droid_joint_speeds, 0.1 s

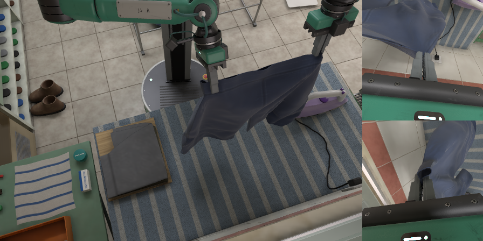R joints 118 12 -91 90 85 -79 -22, 628 78 1388, 55 14 -82, -80 -18 -57, 4. L joints -33 121 60 103 108 -94 52, 543 378 1414, 26 6 -96, -23 97 0, 3. Torso joints 782. Base. Camera 987 -28 2037, -38 2 -93, 6 100 -1

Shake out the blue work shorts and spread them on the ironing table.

[0.00, 0.00, 0.00, 0.00, 0.00, 0.00, 0.00, 0.95, 0.00, 0.00, 0.00, 0.00, 0.00, 0.00, 0.00, 0.97, 0.000, 0.000, 0.000, 0.00]
